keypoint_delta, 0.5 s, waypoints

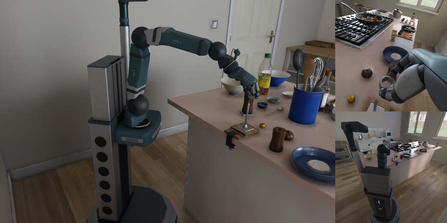R 365 386 1058, 43 87 26, 51 0 -86, 16, tips 15 25 124, 15 67 125, 6 44 63. Base. Camera 578, 1 41 91, 100 -2 0

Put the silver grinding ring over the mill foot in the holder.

R499525521505500492492500518t501513497i501487497m500500500
